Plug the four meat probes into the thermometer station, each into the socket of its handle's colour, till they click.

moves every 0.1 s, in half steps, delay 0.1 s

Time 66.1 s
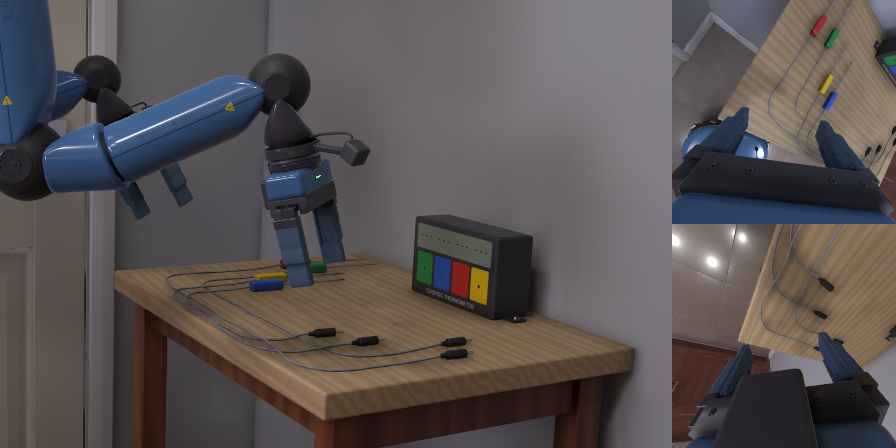C509 R500567567524597502536489593094e410536568 L435566676546588510575467442094e334536650

hold
B503498496
B510494487
B519488476
B526484469
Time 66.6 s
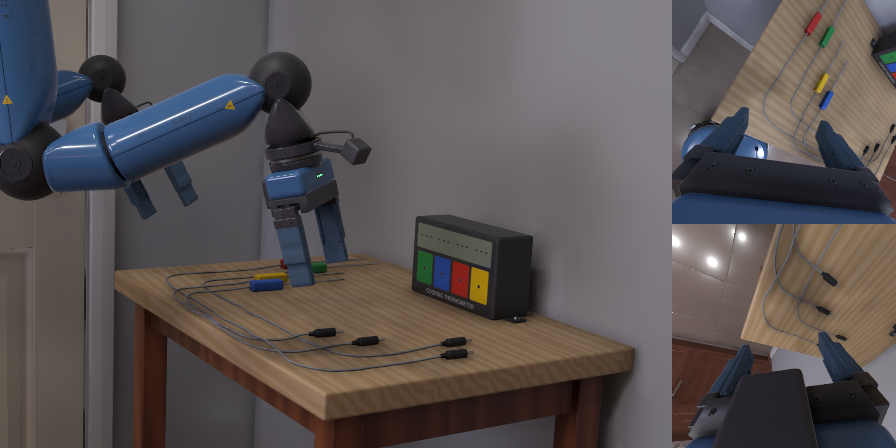C509 R501566563525597501538489592094e412536567 L439566674547588508573467440094e337536651

B528483466
B525485469
B518489477
B508495489
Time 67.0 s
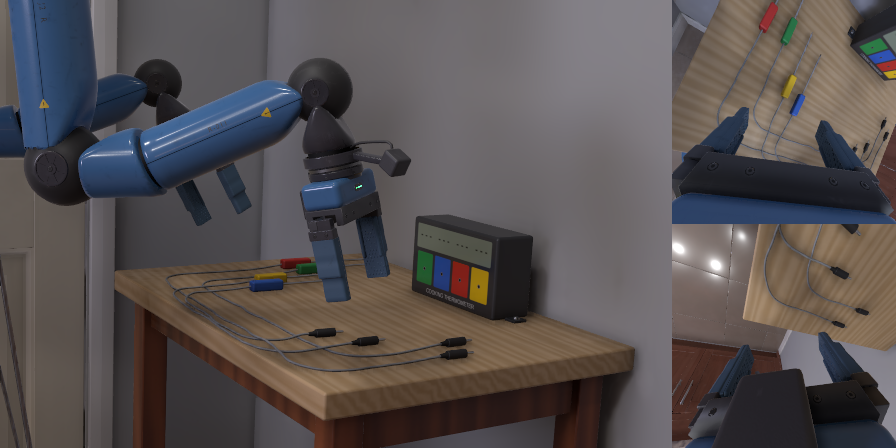C509 R514568550524597499548490587094e423536563 L464567667546589503567468433094e359536654

hold
hold
hold
hold
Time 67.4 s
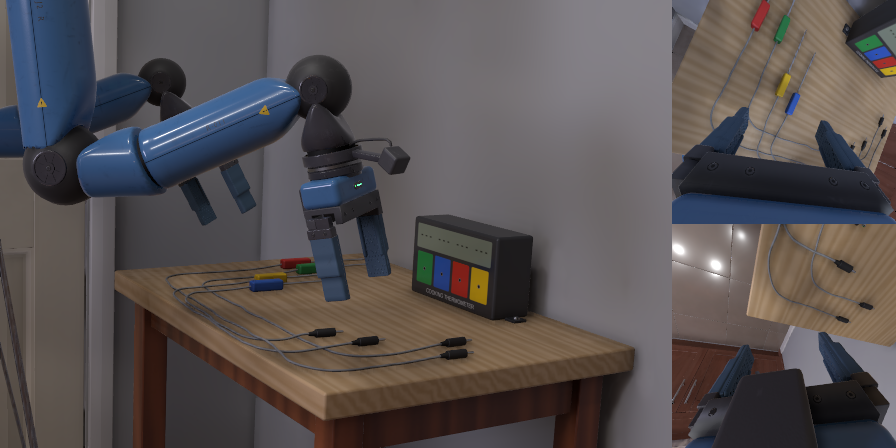C509 R511566549525597498548489587094e423536562 L461566666547588503566467433094e359536654

hold
hold
hold
hold
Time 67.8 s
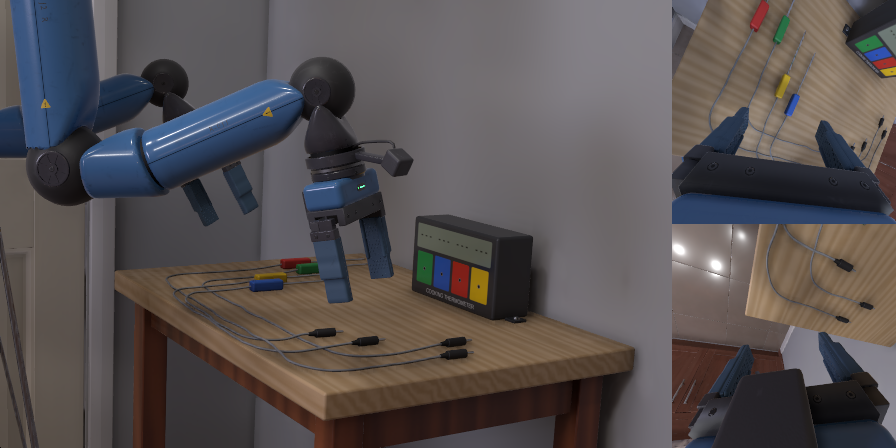C509 R513567549524597498548489587094e423536562 L463567666547588503567467433094e359536654

hold
R493498509503512504500
R493502517506528511500
R490506528511544517500
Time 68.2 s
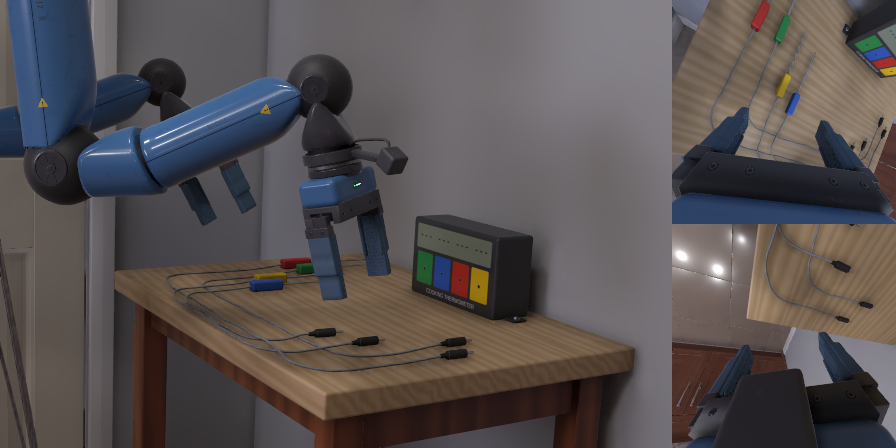C509 R511567551522597498554489584094e424536562 L462566666547588503566467433094e359536654

R485506537513554520500
R482504543517558520500
R483502545521560517500
R482504543523562517500
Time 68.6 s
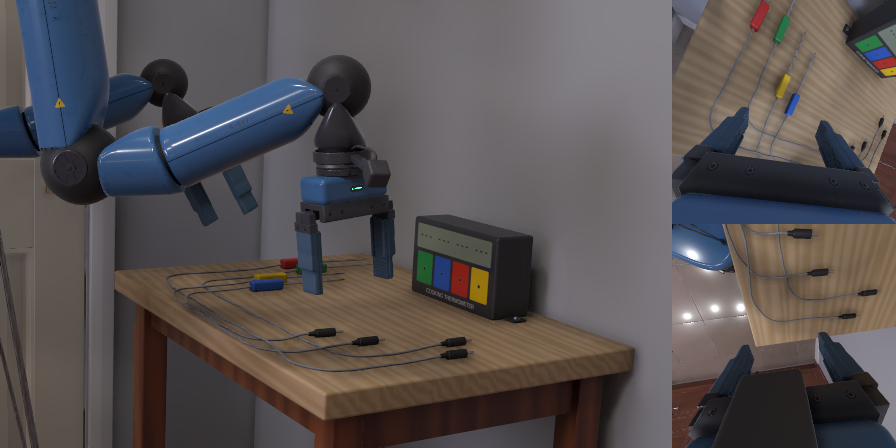C509 R509568559509600503584491554094e428535563 L463566666547588503567467433094e359536654

R484504543524562514500
R487504545526560510500
R489504546525560506500
R491504546527560502500
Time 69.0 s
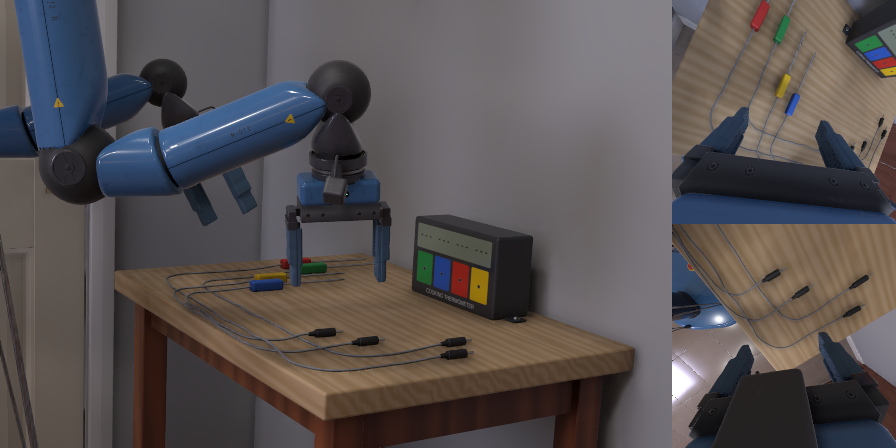C509 R505569569504598519599494508094e427536563 L463566666547588503567467433094e359536654

R491502546528560500500
R491502544528562498500
R494504541527560494500
R496504541525560490500
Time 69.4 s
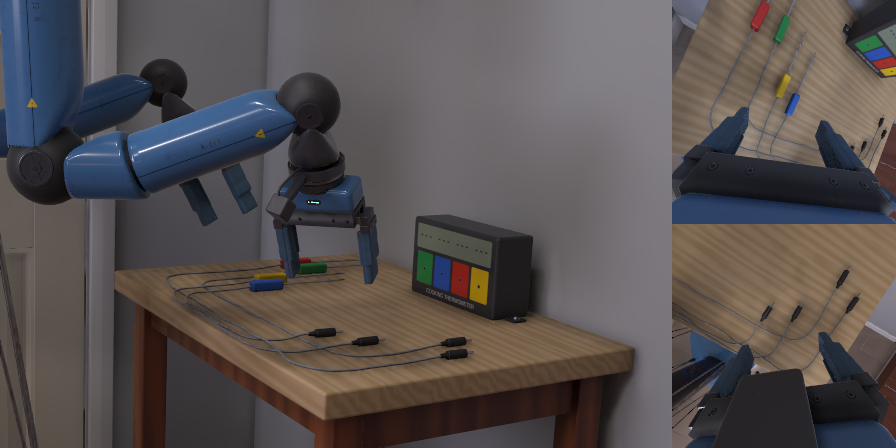C509 R504570579518592534592496461094e418536563 L463566666547588503567467433094e359536654

R496502541524560488500
R496502539524560484500
R495502535522560482500
R496502529516552483500
